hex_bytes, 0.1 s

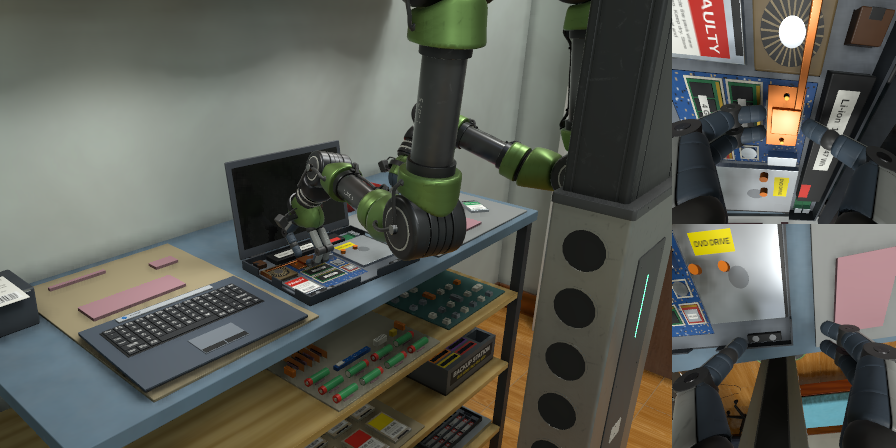R 162 504 1338, 1 100 1, 73 -1 69, 81, tips 0 -51 146, 12 47 146, -12 48 146. L -56 577 1273, 0 100 0, -68 0 73, 34, tips 0 26 129, 12 -25 131, -12 -25 131. Base. Camera 1441, 1 36 93, 100 -2 0

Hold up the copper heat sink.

80080080080080080069680080C803800800800800800800800800800800800800BAA800800800800800800800800800800800800
